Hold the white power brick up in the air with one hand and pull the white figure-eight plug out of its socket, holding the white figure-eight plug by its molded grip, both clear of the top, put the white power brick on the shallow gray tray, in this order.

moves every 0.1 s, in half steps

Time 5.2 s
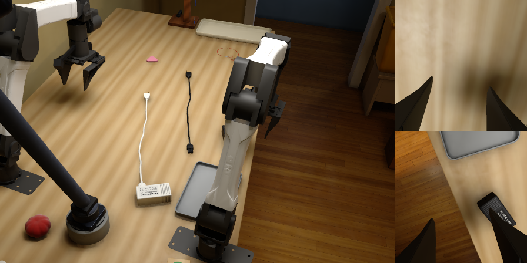C540 R547683464499600498407500536075 L408686517499600498407500536075

L500500500500500500469
R496500496500496500500 L502500496500504498500
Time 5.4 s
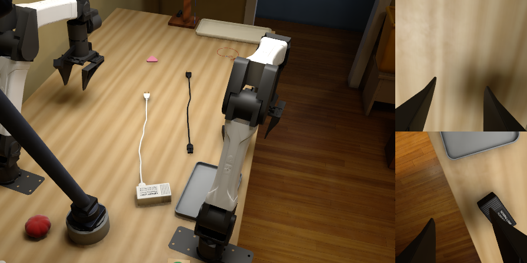C540 R547683464499600498406500535075 L408686517500600498407500536056

R489502493502490502500 L507500489499510494500
R481504486507480505500 L512498479499518490500
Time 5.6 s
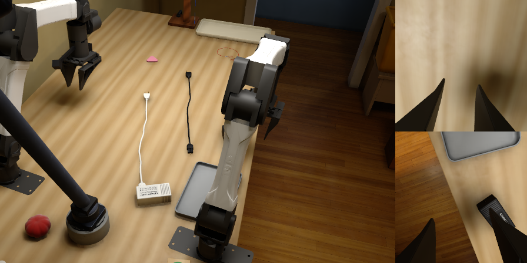C540 R546683464498600498405499532075 L409686516502600497408503540044

R468502479509470507500 L521494468499526484500
R462502477511462509500 L525494462500534478500
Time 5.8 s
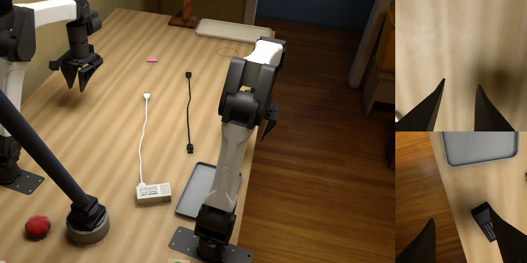C540 R542684461495600501402495520075 L411686512507600496413509549044

R460504475513460509500 L527496460500536478500
R460506475511460509500 L526496458500536478500
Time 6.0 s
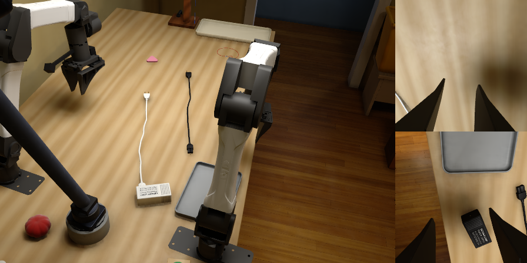C540 R538684459492600504401491506075 L414685508514599494421515559044

R460504473511460509500 L528496457498536478500
R460504475511460509500 L526496458498536478500
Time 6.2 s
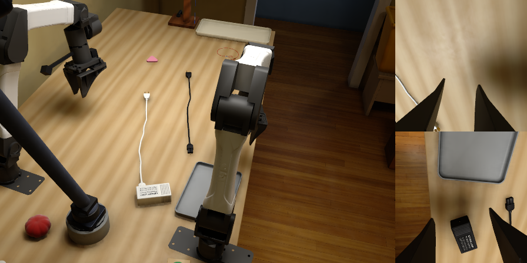C540 R534685456488599506401488492075 L416685504521597491430521568044

R460506473513460509500 L526496458498536478500
R460506473513460509500 L526496456500536478500
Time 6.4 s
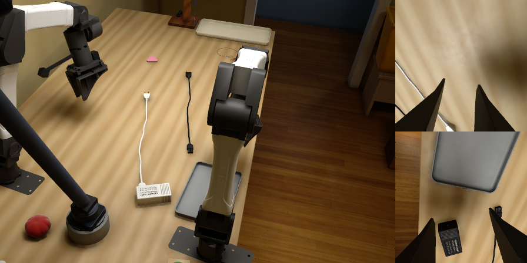C540 R530685454484598508403486478075 L419685500527596487441527576044

R459506471511460509500 L528494455500536478500
R460506473511460509500 L528494457498536478500
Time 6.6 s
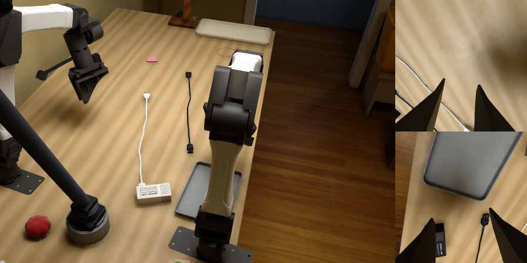C540 R526686451480597509408484464075 L422684495532593483453531583044

R460506475511460509500 L526496458498536478500
R460504473511460509500 L526496456498536476500
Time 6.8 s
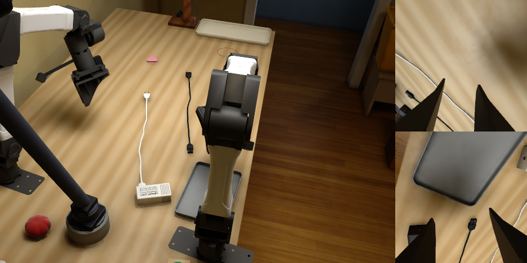C540 R522686449475596509414483451075 L424684491536590478466535587044

R460504473511460509500 L524496456500536476500
R460506473513460509500 L526494456500536478500
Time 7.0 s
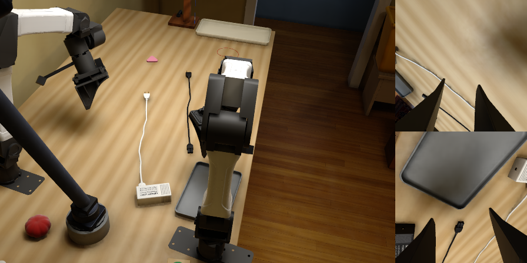C540 R518687446471595509422482440075 L427684487541587473480538591044

R457508472513460509500 L526494454498536478500
R457506472511460509500 L526496456498536478500
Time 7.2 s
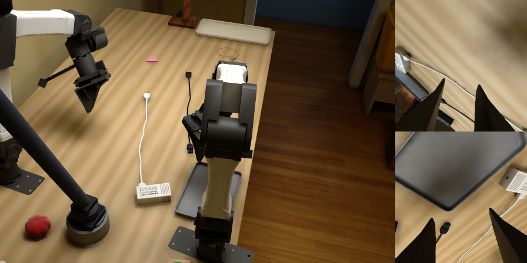C540 R514687443467594509432483429075 L429683482543584467494539592044

R459506471511460509500 L524496456498536478500
R460506473511460509500 L524494454498536478500
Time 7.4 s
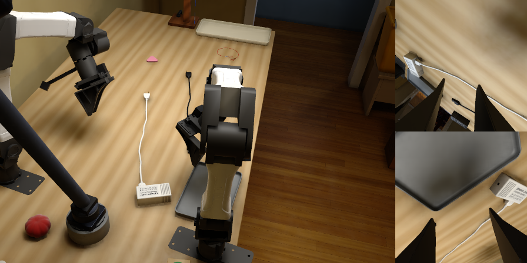C540 R510688441463593508443484419075 L432683478545580460509540591044

R459508471511460509500 L522494454498536478500
R459506471511460509500 L522496454498536478500
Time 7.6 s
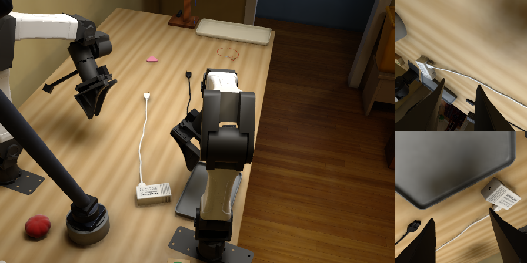C540 R505689438459591506455485412075 L434682473545577454523539589044

R461506471511460509500 L522496454498536478500
R459506471511458509500 L524494454498538478500
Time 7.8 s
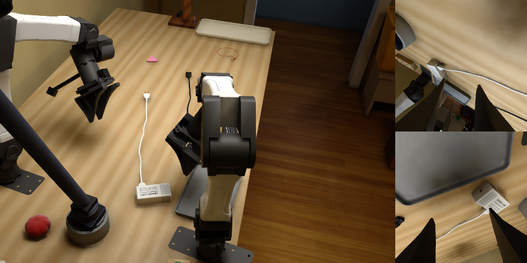C540 R501689435456590503468487406075 L436682469545573448537538585044

R459506471511458509500 L522494454498536478500
R459506471511460509500 L522496454498536478500
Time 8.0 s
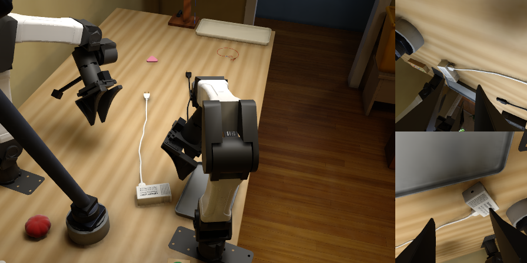C540 R497690433453588500482490402075 L439681465543569442550535579044

R459506471511460509500 L522496454498536478500
R459506471511460509500 L522496454498536478500
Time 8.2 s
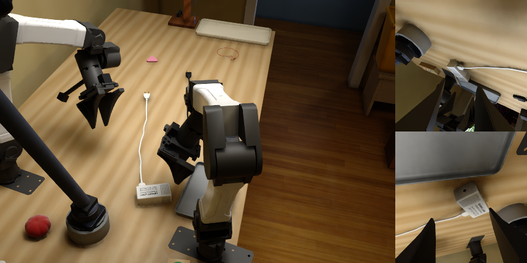C540 R493690430451587496496494400075 L441681460541566437562530572044

R461506471511460509500 L520496456496536480500
R468506475509466507500 L517498462496530482500
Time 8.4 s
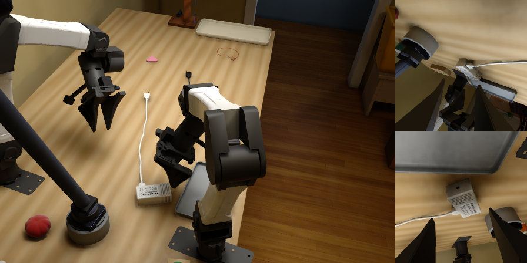C540 R489691427449586493510497400075 L443680456537562431572527564044

R476504482507476505500 L514498473497522486500
R487502489504486504500 L507498483499514492500
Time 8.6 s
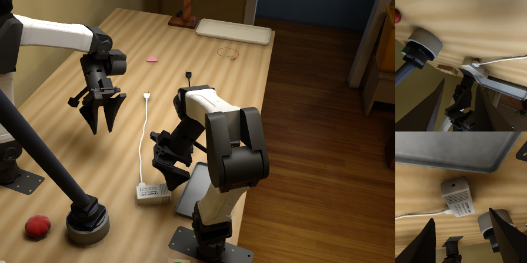C540 R487691426448585491516499401075 L444680454536560429577524559044

hold
hold
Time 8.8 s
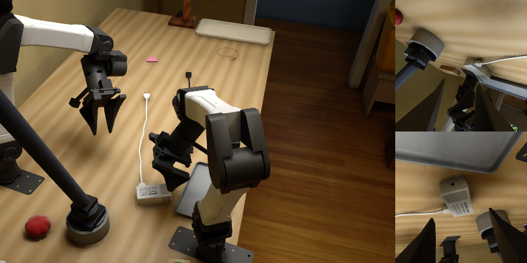C540 R487691426448585491518500402075 L444680453535560428578523558044

L502500500
hold
R496510500502498502500 L504500498
R490522501504496502500 L504500496500502498500
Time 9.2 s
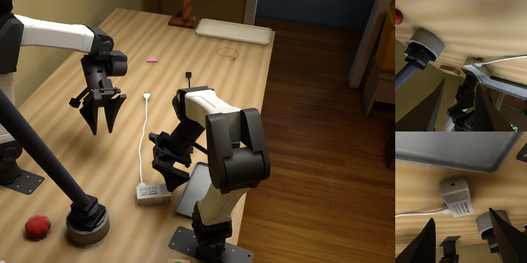C540 R487692426448585491518500402075 L444680453535560428578523557044

R486538501506496501500 L507500493500502496500
R484550501506496499500 L511500491497504494500
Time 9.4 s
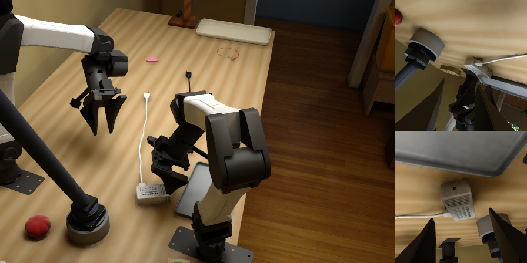C540 R486695426448585492519503402075 L445680452535560428579522557044

R486554501504496500500 L513500487497504494500
R488550501 L513498487499504494500
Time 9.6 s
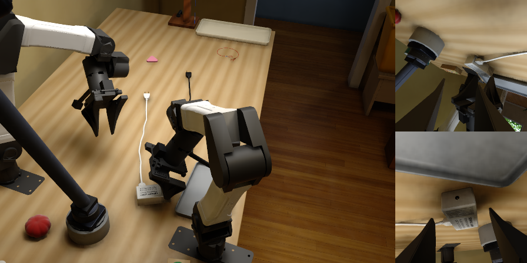C540 R484700426448585493521504402075 L446680451535559427580521556044

R492540501 L513498487499504494500
R494530499500500500460 L513498485497506494500
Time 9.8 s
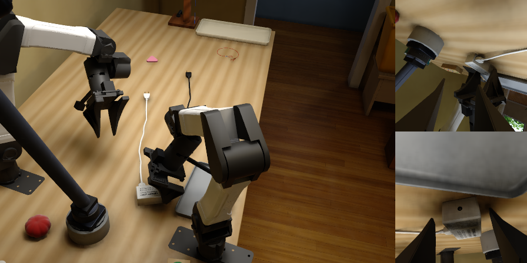C540 R483704426448585493521505402075 L447680450535558427582519555044

R498518498500500500460 L513498485497506494500
R500510498500500498460 L513498485499504494500
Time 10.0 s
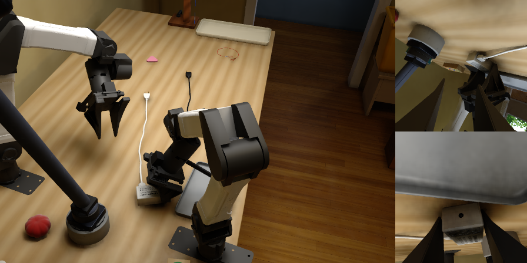C540 R483706426447585493521505402044 L448680449535557425583518553044

R500504498500500498460 L513498487499504492500
R502504498500500498490 L513498487497506492500
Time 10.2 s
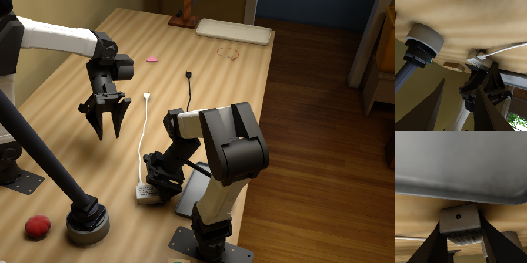C540 R482706426447585493521505402045 L450680447535556425584516552044

R502504500500500498490 L513498487497506494500
R502504500500500498490 L515500485499504494500
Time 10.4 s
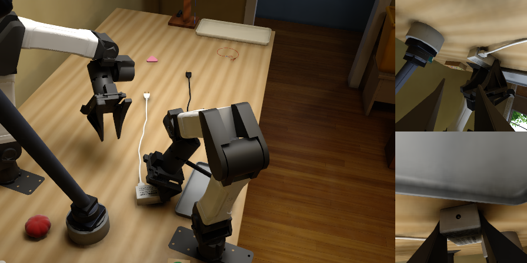C540 R482706426447585493521505402045 L451680446535555424585515550044

L515498487499504492500
L513498487499504492500
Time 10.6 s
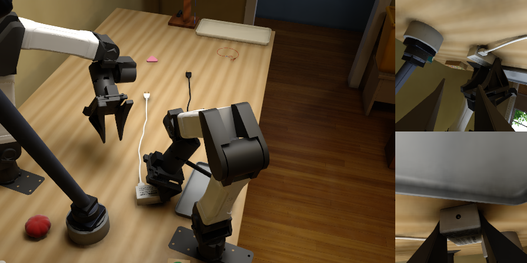C540 R482706426447585493521505402045 L452680445535554424586513549044

R502498498 L511498485497506494500
R502488498 L513498485497506494500
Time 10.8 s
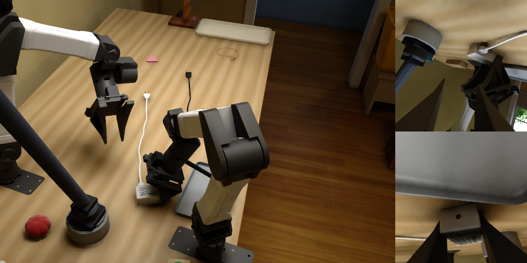C540 R482706426448585493521505402045 L453679444535553423587511547044

R498468502502496500500 L513498487497506494500
R491444511507492505500 L513498487499504492500
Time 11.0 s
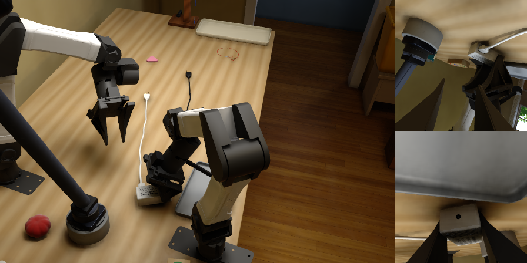C540 R483705425449585491522503402045 L454679442534552422588510546044

R478430522513486511500 L515498487499504492500
R466432525517480515500 L513498487499506494500
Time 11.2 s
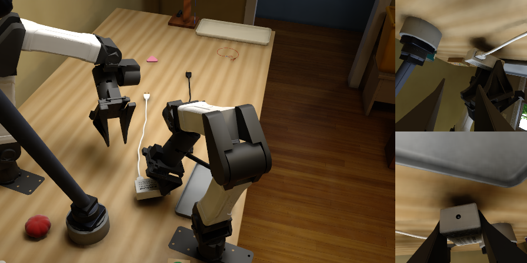C540 R482698427447585493526508404045 L456679441535551421589508545044

R462438525518478517500 L513498487497506494500
R462442525518476519500 L515498487497504492500
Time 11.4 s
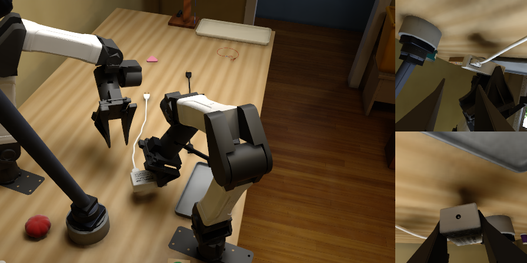C540 R479693430444583493532514406045 L457679440534550420590506543044

R464450521516478517500 L513498487497504494500
R469460517511484513500 L507500489500504496500
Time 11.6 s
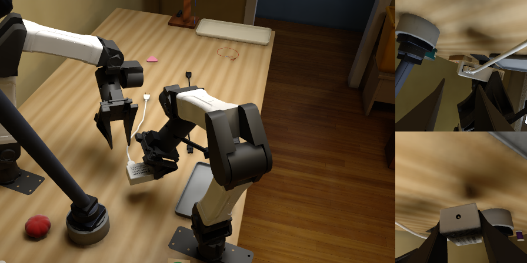C540 R476689432441581494538521410045 L458679439534549420591504542044

R479474510507490509500 L503500494
hold
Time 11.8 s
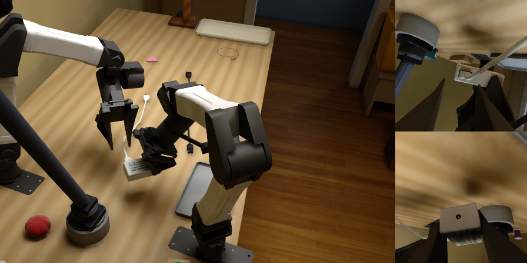C540 R475687433440580494541523412045 L459679438534549420591504541044

hold
R490490503
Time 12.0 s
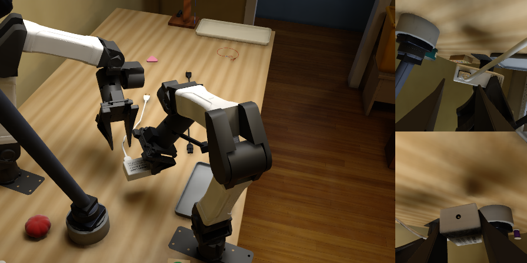C540 R474687433440580494541524412045 L459679438534549420591504541044

L505502492498500498500
L511506483498500496500
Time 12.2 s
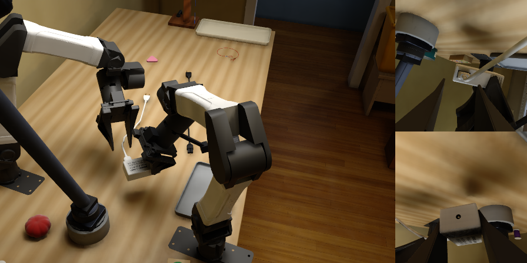C540 R474687433440580493541523412045 L460679437535548419591503541044

L516510473499498494500
L517510466499498492500
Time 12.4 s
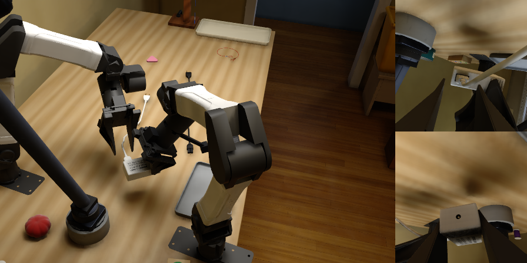C540 R474687433440580493541523412045 L461681435536548420591501542044

L515508465
L511508469498500496500
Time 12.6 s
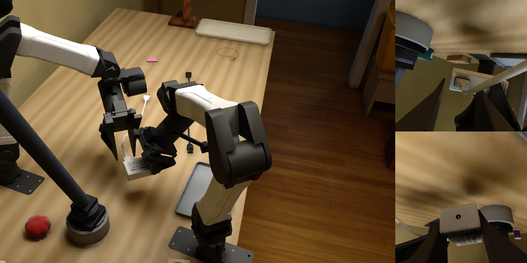C540 R474687433440580493541523412045 L463682432537547420591500542044

L508506475
L503504484
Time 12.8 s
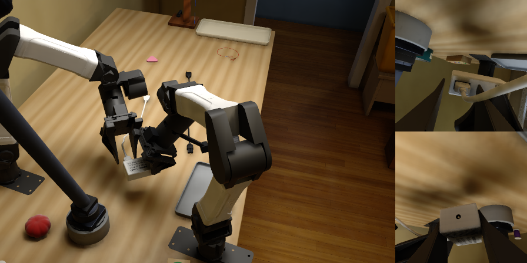C540 R474687433440580493541523412045 L464683430538546420591499542044

L501500490
hold
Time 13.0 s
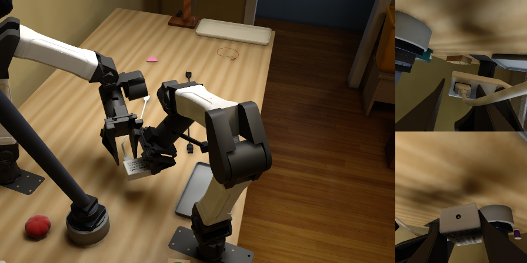C540 R474687433440580493541523412045 L464683429538546420591500542044

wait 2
L500496498500500498500
L502496500500500496460
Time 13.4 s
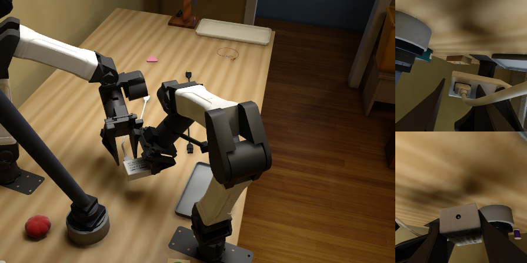C540 R474687433440580493541523412045 L464683429538546420591499542044

L502496500500502496460
L502496498500502498460
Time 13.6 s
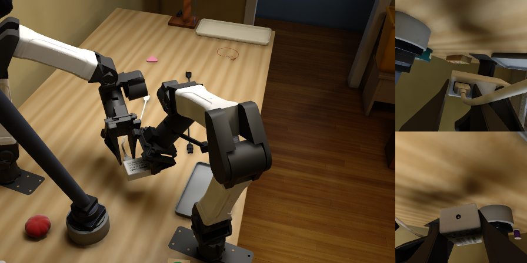C540 R474687433440580493541523412045 L464683429538546420591498542023

L500498498500500500477
L500498500
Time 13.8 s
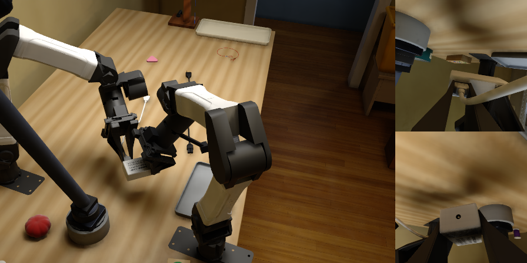C540 R474687433440580493541523412045 L464683429538546420591498542019

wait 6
R502498476492498501500 L499500508504498502500
R514504451479496494500 L498504518508496503500
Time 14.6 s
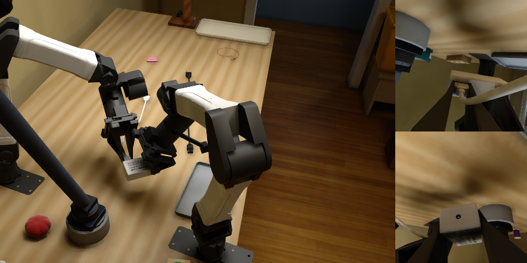C540 R474686433440579493541523412045 L464682430538546420591498542019

R526512425469496489500 L496506526510494505500
R536518403458494484500 L495510537515490507500
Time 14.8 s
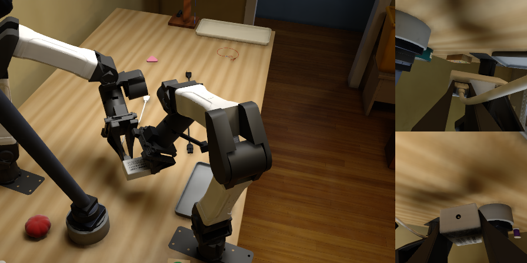C540 R474686432440579492541523412045 L464682430538546420591498542019

R549522377448494478500 L494514547519488508500
R563526350435494472500 L493518555521486508500
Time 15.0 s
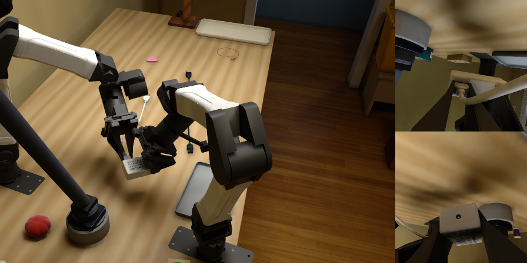C540 R474686432439579492542523412045 L464682430538547420591498542019

R575526325425494464500 L490520565525482510500
R589528301414494459500 L489522575529480511500
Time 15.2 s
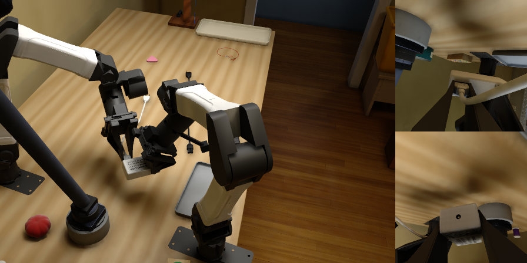C540 R474685431439579491542522412045 L464682430538547420591498542019

R601526280404492454500 L487526585531478513500
R610524265397492449500 L486530594535476515500
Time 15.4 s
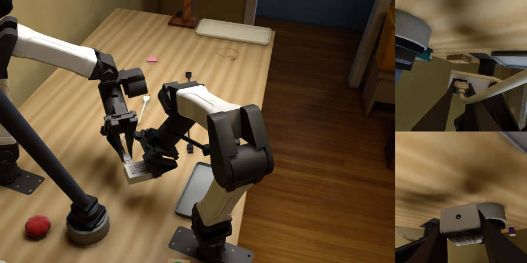C540 R478688421445581479544507410045 L463683434539551424589498545019

R579502328422496463500 L490518565
hold
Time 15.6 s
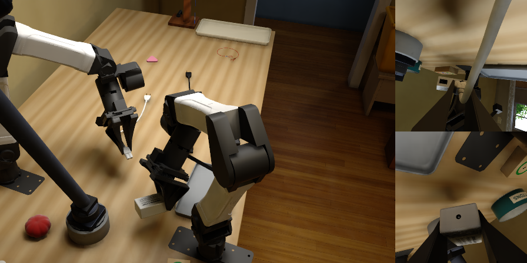C540 R488690402458578454544473414045 L462685442542559431586497551019

R503484484
hold
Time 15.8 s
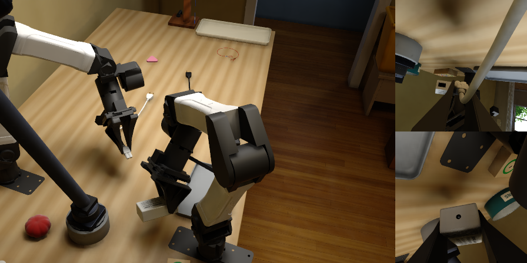C540 R488689400459577452544470415045 L462685442542560432586497550019

hold
R504494502500506502500
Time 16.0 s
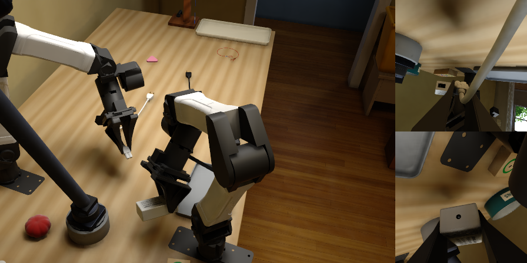C540 R488689400459577452544470415045 L462685442542560432586497551019

R515494509504512502500
R528496520508522499500
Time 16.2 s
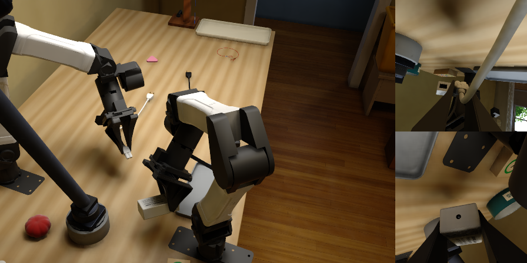C540 R490689402457578455541472413045 L462685442542560432586497551019

R541500529512530499500
R547502534512534499500
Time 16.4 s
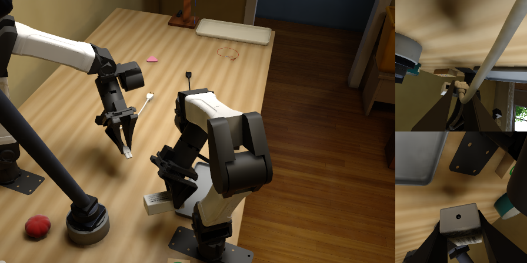C540 R494689405454581463532476408045 L462685442542560432586497551019

R549502536512534501500
R548500538512534501500
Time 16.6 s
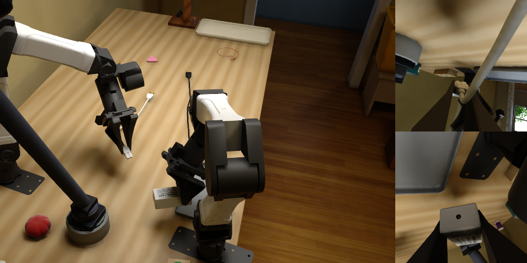C540 R499689409451583473520480404045 L462685442542560432586497551019

R546500538514536501500
R546500538514536501500
